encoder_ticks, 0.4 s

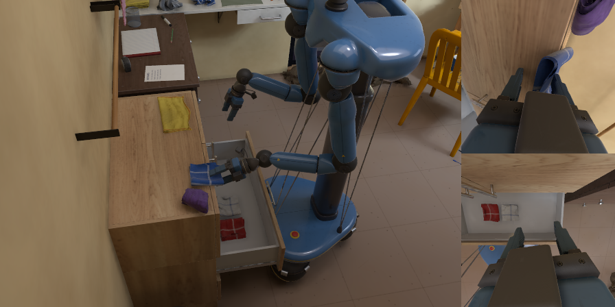R joints 16 -21 131 6 -91 -26, 364 -274 774, 34 0 -94, 17 -98 6, 64. L joints -22 -22 109 -49 -28 144, 488 138 778, 94 1 -35, 35 0 94, 60. Torso joints 597. Base. Camera 643 1333 2124, -13 -70 -71, -98 17 1
2229,1810,3541,2112,1012,1757,64,1800,1799,3286,1486,1732,3687,60,597,0,0,2048

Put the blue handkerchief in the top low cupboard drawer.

2229,1810,3540,2112,1012,1757,64,1794,1787,3252,1291,1781,3880,60,597,0,0,2048
